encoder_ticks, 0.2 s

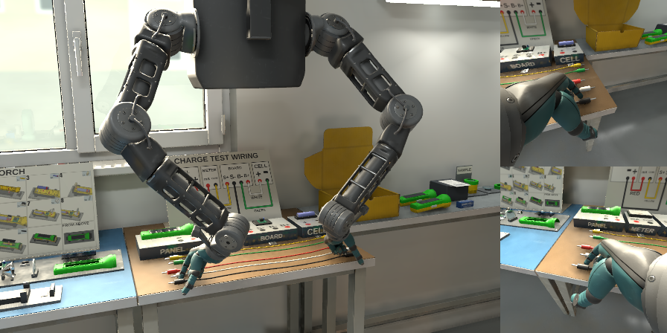R joints 41 28 -109 77 -106 84 78, 199 -250 14, 0 -52 -85, -100 6 -3, 47, tips 15 5 123, 16 89 124, 6 43 74, -10 40 66. L joints 40 29 -109 80 -109 85 79, 188 258 15, 1 53 -85, 100 4 3, 49, tips 15 -3 124, 15 -91 125, 6 -43 74, -10 -40 66. Torso joints 532. Base. Camera 1320 -423 543, -93 30 -19, 31 95 -2
2513,2363,806,2928,838,3003,2937,47,15,5,123,16,89,124,6,43,74,-10,40,66,2500,2381,810,2954,809,3010,2944,49,15,-3,124,15,-91,125,6,-43,74,-10,-40,66,532,0,0,2048

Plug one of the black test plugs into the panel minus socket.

2513,2361,792,2943,814,3001,2950,47,15,5,124,15,89,123,6,43,74,-10,40,66,2498,2385,805,2963,797,3004,2955,45,15,-6,123,15,-87,124,6,-43,75,-10,-40,67,531,0,0,2048
